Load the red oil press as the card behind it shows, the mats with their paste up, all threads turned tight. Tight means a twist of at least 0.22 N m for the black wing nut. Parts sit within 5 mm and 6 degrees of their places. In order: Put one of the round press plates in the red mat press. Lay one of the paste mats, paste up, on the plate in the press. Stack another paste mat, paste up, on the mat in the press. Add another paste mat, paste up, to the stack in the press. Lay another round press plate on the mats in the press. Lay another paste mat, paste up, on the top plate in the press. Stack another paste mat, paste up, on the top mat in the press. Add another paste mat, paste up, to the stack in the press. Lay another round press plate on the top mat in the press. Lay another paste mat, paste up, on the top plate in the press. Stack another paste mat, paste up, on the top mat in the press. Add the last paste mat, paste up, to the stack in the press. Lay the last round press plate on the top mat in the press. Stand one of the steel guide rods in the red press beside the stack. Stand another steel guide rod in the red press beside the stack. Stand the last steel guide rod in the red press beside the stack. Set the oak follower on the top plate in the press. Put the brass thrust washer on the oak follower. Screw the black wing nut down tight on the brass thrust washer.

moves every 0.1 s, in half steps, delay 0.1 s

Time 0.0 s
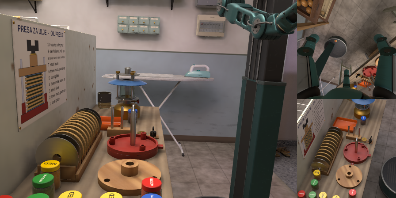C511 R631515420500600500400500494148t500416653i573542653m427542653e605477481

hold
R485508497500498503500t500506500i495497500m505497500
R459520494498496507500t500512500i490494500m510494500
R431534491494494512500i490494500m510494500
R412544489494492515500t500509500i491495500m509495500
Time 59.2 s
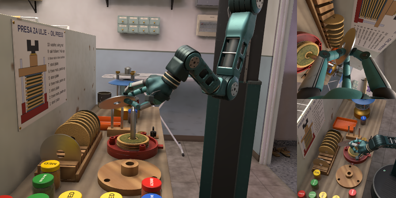C511 R487542466413531539483408535000t500490651i505503651m495503650e579536494

R554512587536492500500
R546512571530494499500
R534510552523496500500
R518504526
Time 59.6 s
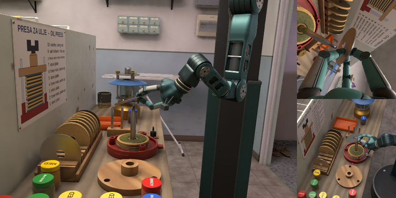C511 R497544482411523540481403512000t500490651i505503651m495503650e590538505

R506502508
R499498498501500502500
R499500498
hold
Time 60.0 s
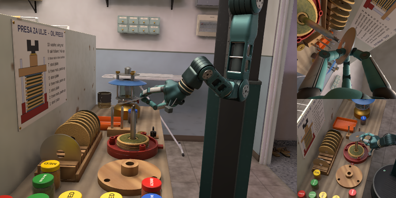C511 R498545485411521540481402509000t500490651i505503651m495503650e591538506

R502502499
R499520498501500504500
R497540497502500506500
R499554498503500507500
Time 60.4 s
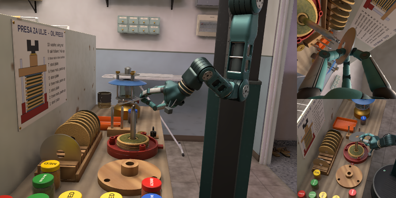C511 R498549484410519540483402508000t500490651i505503651m495503650e592538507

R502560499503500507500
R502570499502500506500
R502578499
R500582500
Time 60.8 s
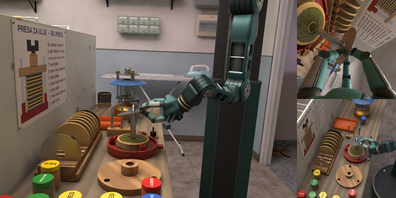C511 R498561484410515541486401506000t500490651i505503651m495503650e594538508

R501576502
R500564500
R500550500497500497500t500523485i472484475m527484476
R500528500496500488500t500508496i489494493m510494494
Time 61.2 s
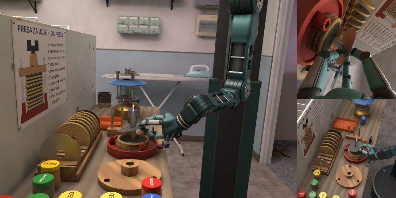C511 R498576484410515541486401506000t500490651i505503651m495503650e593538508

R501512502490500478500t500499500i501500500m499500500
R500502500487500472500t500499500
R500500500487498472500t500499499i501501499m499501499
R499498498492498483500t500499499i501501499m499501499
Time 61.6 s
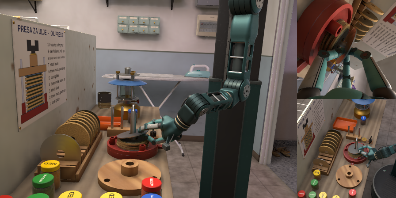C511 R498579484414532539471405513003t500486652i507504652m493504651e592538507

Rt500496499i506503500m494503500
Rt500493499i509505500m492505501
R503500500t500493500i508505501
Rt500495500m495503502
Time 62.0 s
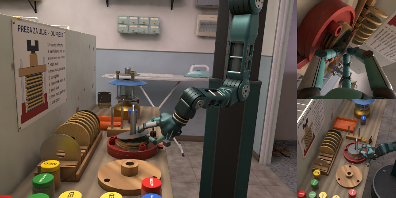C511 R498579484415537538467407515019t500478652i514508651m486508651e592538507

R503502500497500490500m497502501
R501504502490500478500
R503502497487500472500
R512502493487500472500
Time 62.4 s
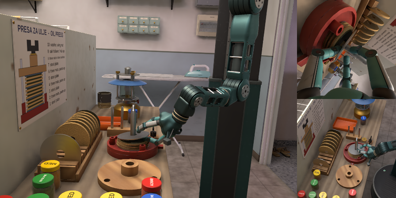C511 R498580484420549535455413520025t500476652i516509652m483510652e590538506

R526496487492500481500t500500501
R536492484t500497500
R533482484492506499500t500504499i494497498m506497498
R521472488481512502500t500512495i487492493m514492493
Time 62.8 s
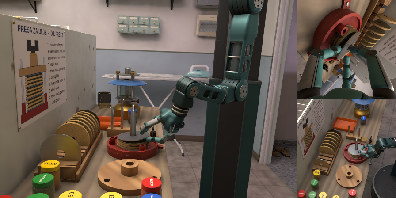C511 R504579481425557533448418524026t500474653i516509652m483510652e591538506

R498472488473516504500t500513495i486492492m514492492
R478476485468518505500t500497501i505503502m495503502
R458480480465518505500t500495504i509505505m491505505
R448482477465518505500t500500501i499500500m501499500
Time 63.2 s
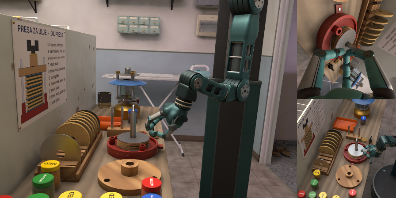C511 R503574478427562530454424545010t500482650i509505649m490506649e589538505

R443484477465518505500t500512495i486492492m514492492
R437482476465518505500t500501500i504502501m497502501
R430482477465518505500
R427484479467518503500t500493504
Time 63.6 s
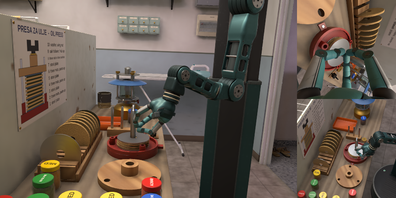C511 R491570473429566524464437568007t500486650i509505649m491505649e580537501

R424484482465516505500
R423484484465516505500
R425486486465518505500
R426486488465518505500
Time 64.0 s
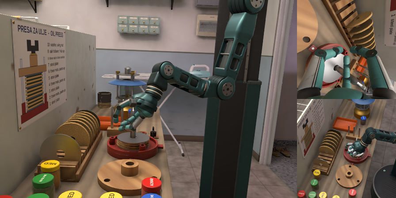C511 R475567469430569516475455586022t500481652i517510652m484509652e569534498

R430488489465518505500
R431490491465516505500
R438496493466516502500
R443502497466518502500
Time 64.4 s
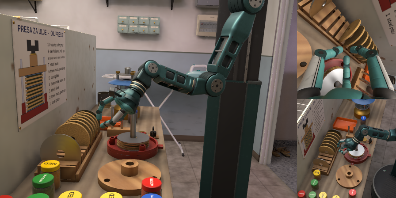C511 R460565467429570508488477597022t500480652i517510652m484509652e560531498

R455510498468518502500
R468516498471514503500
R482512499481510502500
hold
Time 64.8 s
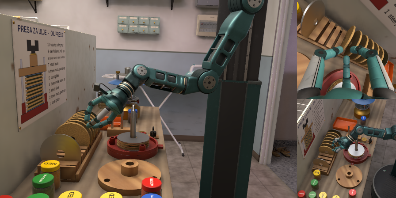C511 R451568466429571501500499600022t500480652i517510652m484509652e556529499

hold
hold
hold
R490512500499498498500
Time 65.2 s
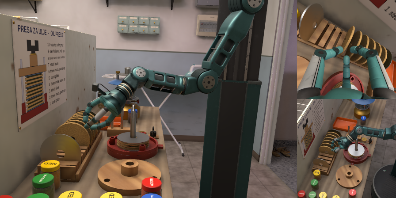C511 R451568466429570501501500600022t500480652i517510652m484509652e556529499

R477522500t500503500i498499500m502499500
R471526503497498500500t500505500i497498500m504498500
R474524500t500505500
R484514503t500505500i496498500m504498500
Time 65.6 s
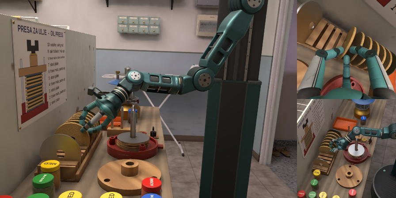C511 R446572466429571499499501600016t500484653i515508652m486508652e551527498

R496504501t500500499i496498500m499500500
R500500500t500500499i496498500
Ri495497500
Rt500502499i499499499m501499499
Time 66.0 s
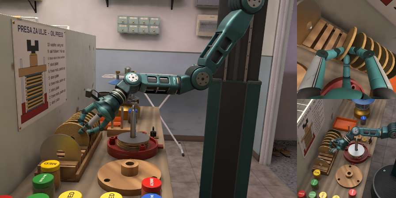C511 R445573466429571499499501600014t500483653i512507653m486508652e550526498

Rt500508497i493496496m509495496
Rt500513494i487492491m515491492
Rt500516492i483490488m518490489
Rt500516492i485491490m514492492
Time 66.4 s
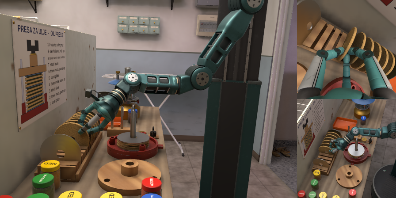C511 R445573466429571499499501600006t500484652i508504650m492505650e550526498

R500482500i488492492m511493493
R500458500i489492493m510494494
R500436500503498500500i490492493m509493494
R501424502507494499500i490492493m509493494
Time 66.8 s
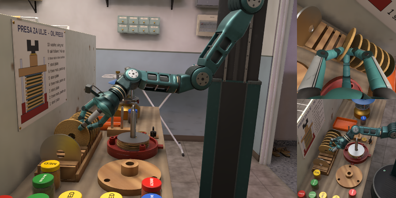C511 R445566466430571499499501600005t500484653i507504650m493504649e551526498

R509422498514486499500i490492493m509493494
R519428495523480497500i491491493m508493494
R537440488529476497500i491491493m508492494
R548450487532478498500t500517491i491491493m508492494
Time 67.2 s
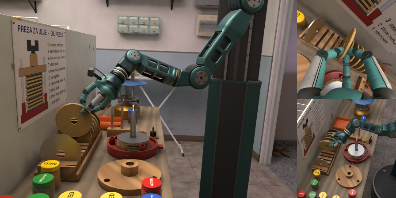C511 R449551465431572500486487598005t500484653i507504650m493504649e549525497

R556464486534480501500i492490493m508492494
R557472488535482502500i492490493m507491494
R553484493537482504500i492490494m507491495
R547490498537486504500i493489494m507491495
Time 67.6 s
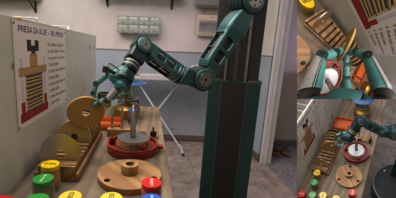C511 R460545463429570508473463589005t500484653i507504650m493504649e553527494

R545498505538488506500i493489494m507491495
R542498507538490506500t500518491i493489494m506490495
R540498512539492507500i494489493m506490494
R540498514537492508500i494489494m506490495
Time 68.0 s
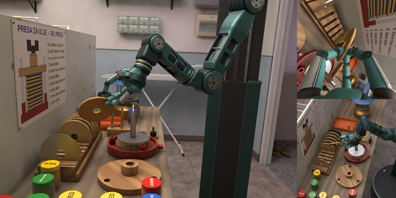C511 R469544465425563520469440574005t500484653i507504650m493504650e559529491

R543498519537492508500t500518490i494489494m506490494
R546496522537494508500i494488494m505490494
R548496525539494510500i495488494m505490495
R552496527539494510500i495488494m505490495
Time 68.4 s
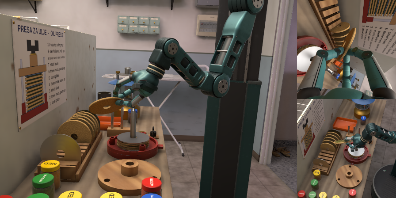C511 R478544470420551531470420553005t500484652i507504650m493504649e568533492

R556498532537494511500i495488494m505490495
R560500534537494511500i496488495m504490495
R564508538537492511500i496488495m504490496
R567514539536492512500i496488495m504489496
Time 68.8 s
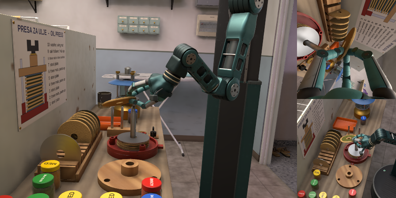C511 R490543477415535538475407528005t500484652i507504650m493504649e581537497

R562516535533492512500t500519490i496488495m504489496
R551514528526494510500i496488495m504489495
R531508519518496506500i496488495m503489495
R512504508i496488495m503489495
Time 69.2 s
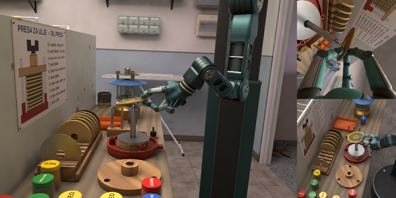C511 R501546483411521539481402509005t500484652i507504650m493504650e592538507

Ri496489495m503488495
Ri496489495m503488495
Ri496489495m503488495
R502516499499500498500t500519489i496489495m503488495
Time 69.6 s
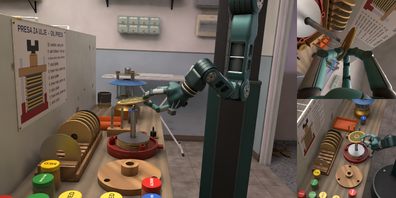C511 R501546483411521540481402508005t500484652i507504650m492504649e592538507

R502536499i496489495m503488496
R500552500497502497500i496489495m503488496
R499560498496502495500i496489495m503488496
R497570500497500493500i496489495m503488495
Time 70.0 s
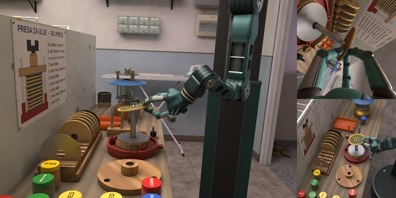C511 R501555483412524540479403510005t500484652i507504650m492504650e593538508

R497580500495500491500i496489495m503488495
R500576500497500493500i496489495m503488495
R500566500498500494500t500517491i496491496m503491496
R500550500497500493500t500507497i499496499m501496499
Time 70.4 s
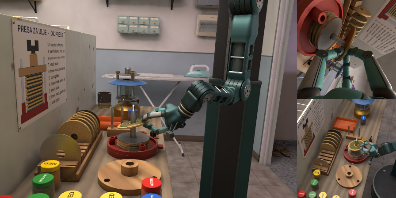C511 R500571483413529540474404512005t500484652i507504650m492504649e594538508

R498538501495500491500t500499500i501500500m499500500
R496524501492498483500t500499500
R494514502490498478500t500499500i502501500m498501500
R496504501491500482500t500499499i503501500m497501500
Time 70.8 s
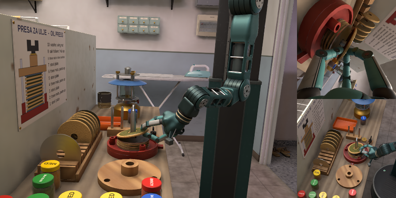C511 R500577483416540538464408517008t500481653i508505650m492505650e592538507

R498502501495500491500t500498499i503502500m497502500
hold
hold
hold
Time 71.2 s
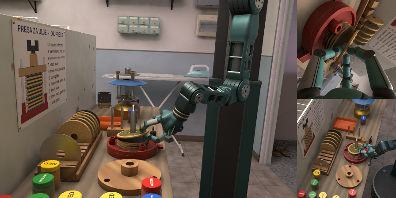C511 R500578483418544537460410519014t500479652i511506650m489506650e592538506

R500504500494500487500
R500508500490500475500
R512504493490500478500t500501499
R530498486493500488500t500502500i506503503m495503503
